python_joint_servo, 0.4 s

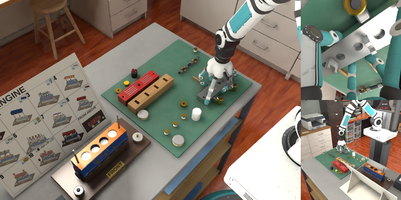R joints 21 36 118 1 27 -27, 485 -159 29, 0 1 -100, 99 10 0, 59, tips 0 -38 146, 106 -34 136, 21 31 146, -20 32 145, -105 -34 136. Torso joints 757. Base. Camera 43 588 951, 47 -41 -78, -65 -76 1
arm.servo_j([0.361, 0.630, 2.051, 0.011, 0.463, -0.473])
arm.gripper.move(0.059)
arm.move_thumb(0.000, -0.038, 0.146)
arm.move_index(0.106, -0.034, 0.136)
arm.move_middle(0.021, 0.031, 0.146)
arm.move_ring(-0.020, 0.032, 0.145)
arm.move_little(-0.105, -0.034, 0.136)
torso.move(0.757)
base.move(0.000, 0.000, 0.000)

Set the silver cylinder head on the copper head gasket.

arm.servo_j([0.337, 0.497, 2.086, 0.006, 0.557, -0.443])
arm.gripper.move(0.045)
arm.move_thumb(0.000, -0.008, 0.131)
arm.move_index(0.100, -0.033, 0.140)
arm.move_middle(0.009, 0.007, 0.135)
arm.move_ring(-0.011, 0.008, 0.135)
arm.move_little(-0.099, -0.032, 0.140)
